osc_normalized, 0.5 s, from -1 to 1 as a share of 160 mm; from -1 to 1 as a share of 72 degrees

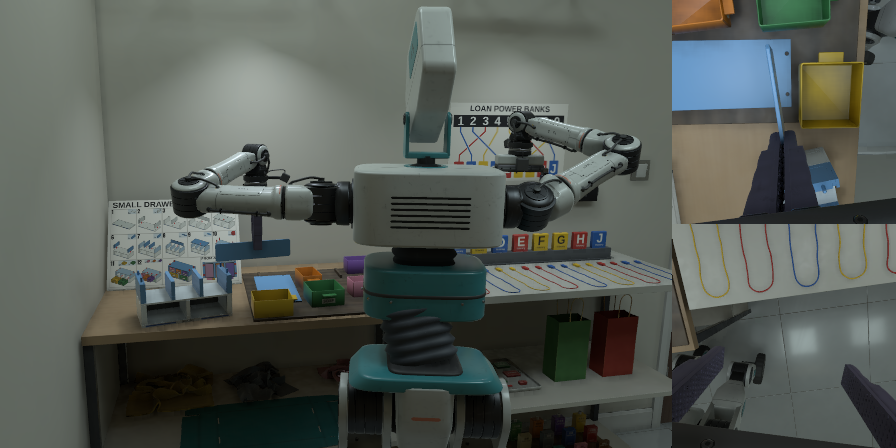R 420 -300 1138, 0 0 -100, 0 -100 0, 128. L 327 447 1042, 0 0 -100, -92 -40 0, 3. Base. Camera -1283 133 1416, 98 5 -19, 6 -100 1

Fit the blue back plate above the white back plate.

[0.000, 0.000, 0.000, 0.000, 0.000, 0.000, -1.00, -0.158, 0.678, 0.066, -0.006, 0.000, 0.034, 1.00, 0.000, 0.000, 0.000]
